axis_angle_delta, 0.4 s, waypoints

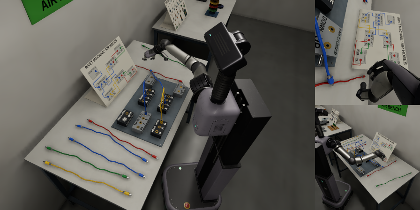R 296 -687 125, 8 -45 -89, 99 16 0, 15, tips 14 20 90, 14 58 91, 5 36 62, -8 33 55. Base. Camera 408 603 1118, -10 -65 -76, -99 11 4

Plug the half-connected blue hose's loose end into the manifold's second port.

position: -1.7 -0.7 -11.9; rotation: -0.20 -0.04 -0.98 1.8; gripper: 1.6; thumb: 0.1 0.0 0.0; index: 0.0 0.0 0.0; middle: -0.1 0.1 0.0; ring: 0.0 0.0 -0.1
base: 0.0 0.0 0.0
